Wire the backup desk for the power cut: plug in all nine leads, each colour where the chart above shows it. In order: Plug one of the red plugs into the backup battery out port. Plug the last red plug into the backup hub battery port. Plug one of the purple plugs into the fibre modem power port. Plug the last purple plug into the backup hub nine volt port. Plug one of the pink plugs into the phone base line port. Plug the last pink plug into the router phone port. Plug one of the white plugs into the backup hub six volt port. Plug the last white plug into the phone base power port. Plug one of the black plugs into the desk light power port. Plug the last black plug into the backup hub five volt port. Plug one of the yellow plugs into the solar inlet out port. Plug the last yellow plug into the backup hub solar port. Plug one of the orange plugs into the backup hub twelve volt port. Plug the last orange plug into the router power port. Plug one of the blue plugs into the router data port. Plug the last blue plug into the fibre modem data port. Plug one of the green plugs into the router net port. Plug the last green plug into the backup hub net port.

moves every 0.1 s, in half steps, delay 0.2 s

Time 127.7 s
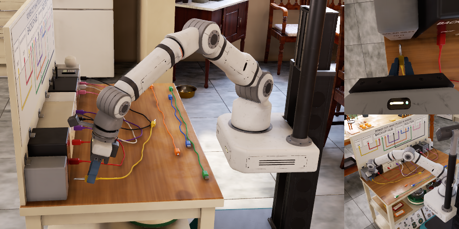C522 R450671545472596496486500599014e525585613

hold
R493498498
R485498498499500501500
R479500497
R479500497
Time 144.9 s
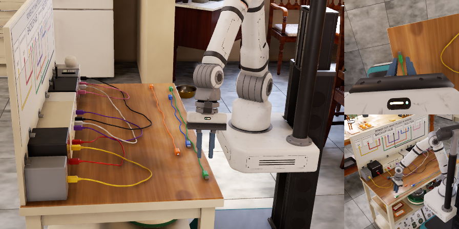C522 R531665570501597474400499495022e563547646

R510508499
hold
hold
R496492517501500501500
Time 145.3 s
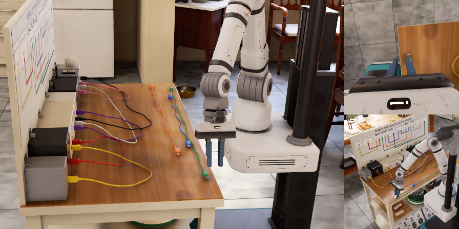C522 R537670568504597474401500486022e563548643

R493484534504500502500
R490474555506502500500
R490474563508502500500
R491490553
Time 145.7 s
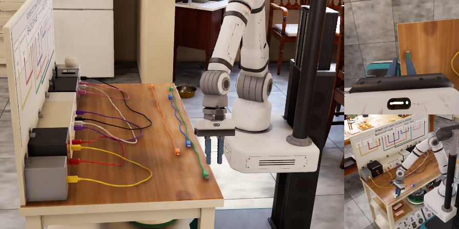C522 R536668572503597476401499486022e564546645

R494510532506500500500
R497522511
R500524497
R502516490
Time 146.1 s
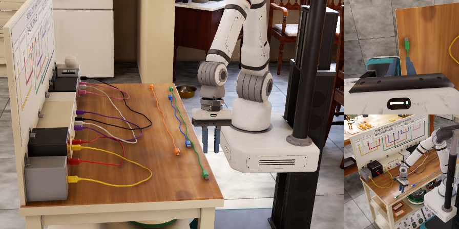C522 R534666582503598480401500487022e566544652

R502508487
hold
hold
hold
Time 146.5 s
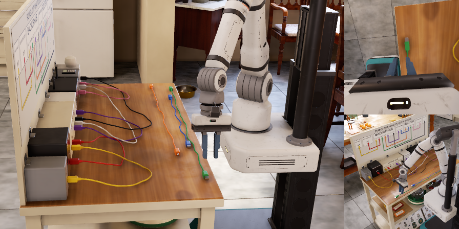C522 R534670581503598480401500487022e564545649

R500498500500500500478
hold
R500500500
hold
hold
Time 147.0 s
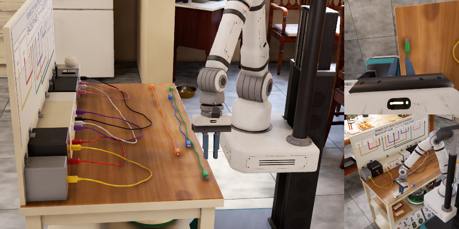C522 R534670581503598481401500487013e564545649

hold
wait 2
R500500500500500500522
hold
hold
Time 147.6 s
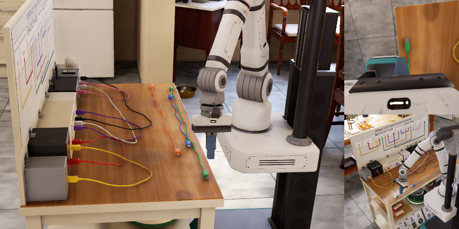C522 R534670581503598481401500487000e564546649

hold
hold
hold
R501490501
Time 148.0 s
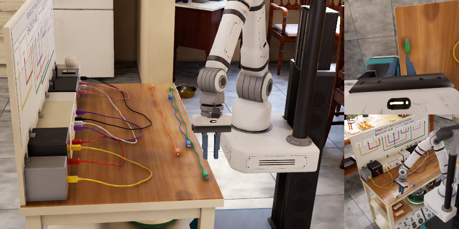C522 R534670581503598481401500487022e564546649

R503476503
R501476504497500500500
R500496503494500500500
R497514503493500498500
